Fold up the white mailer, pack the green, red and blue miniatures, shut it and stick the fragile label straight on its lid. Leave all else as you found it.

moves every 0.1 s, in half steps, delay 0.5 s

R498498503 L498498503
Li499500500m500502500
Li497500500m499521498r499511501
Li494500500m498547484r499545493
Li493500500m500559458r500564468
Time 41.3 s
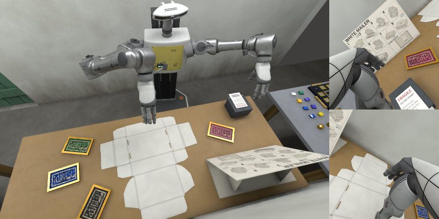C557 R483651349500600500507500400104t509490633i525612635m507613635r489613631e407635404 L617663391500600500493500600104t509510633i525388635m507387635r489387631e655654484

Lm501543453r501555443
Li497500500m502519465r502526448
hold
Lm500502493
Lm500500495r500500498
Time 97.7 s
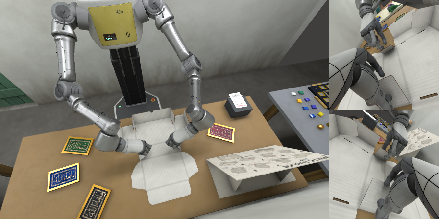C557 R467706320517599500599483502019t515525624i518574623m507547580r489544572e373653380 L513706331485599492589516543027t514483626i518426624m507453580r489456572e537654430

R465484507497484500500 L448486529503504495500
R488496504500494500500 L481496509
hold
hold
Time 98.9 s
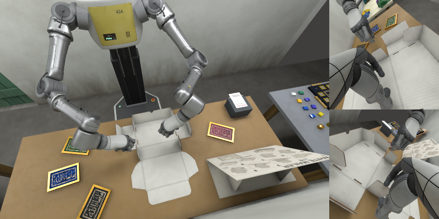C557 R449693320510599497597491524016t516528622i518574623m507547580r489544572e361645376 L504691341500600500592500540016t516472622i518426624m507453580r489456572e544651433

Rt499497503i500505505m500500504
Rt497487510i501517511m499503521r500498514
Rt494473512i502530512m498526545r499508540
Rt494469508i505531506m499551548r497548558
Rt496475501i506517501m501561532r498567545
Ri505509498m502543511r501559520
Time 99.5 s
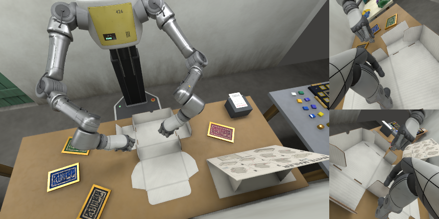C557 R449693320510599497597491524016t516528622i518574623m507547580r489544572e360645376 L504691341500600500592500540016t516472622i518426624m507453580r489456572e544651433

Rt499494499i503503499m501521501r502526501
Rr501511498
hold
Li500499501
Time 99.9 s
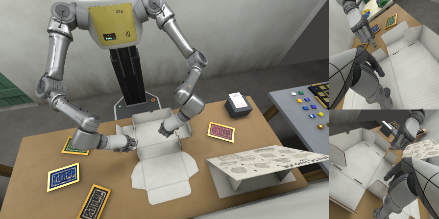C557 R448693320510599497597491524066t511504635i519604636m505568624r488551612e360645376 L504691341500600500592500540016t516472622i518426624m507453580r489456572e544651433

Rr500502500 Lt499504504i500494505m500500507r500501502
L499498502t496516511i501480512m499493527r500501519
Lt494529512i504471511m499467548r499484546
Lt494533506i506470505m500442546r498450556
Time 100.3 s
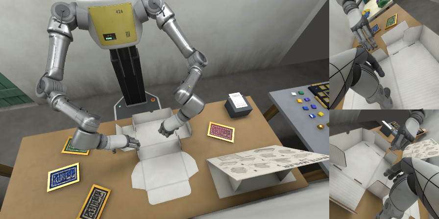C557 R449693320510599497597491524104t509490633i525612635m506612635r489609632e360645376 L504691341500600500592500540016t516472622i518426624m507453580r489456572e544651433

Li504486501m503446528r498435540
Li503492499m500467507r501446515
Lm500484500
Lr501489498
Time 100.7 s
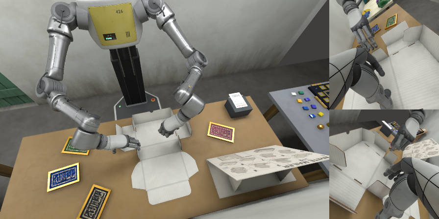C557 R449693320510599497597491524104t509490633i525612635m506612635r488614631e360645376 L504691341500600500592500540025t515477627i518418630m506453590r489458576e544651433

R502498504t501504501i500495501m500497501r500497500 L497498508500496500500t500501500
R515500506502500501500t501508501i500491501m500493501r500494500 L492498529501482498500
R529502508t502510500i500489500m500490500r500491500 L486496547501470498500r500499500
R534502512504500501500t502511500i500489500m500489500r500490500 L483494554501466498500
